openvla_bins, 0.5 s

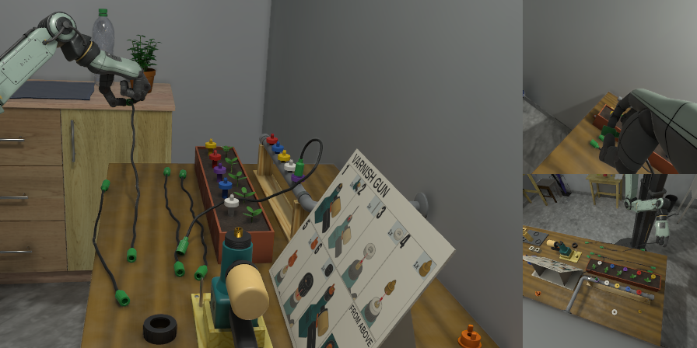R -335 -175 1543, 10 84 53, 95 -24 21, 3, tips 23 40 128, 27 69 131, 8 54 76, -13 51 67. Base. Camera 564, 7 -94 -33

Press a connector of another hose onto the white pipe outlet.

194 103 94 86 106 77 0 128 128 128 128 128 128 128 128 128 128 128 128 128 128 128
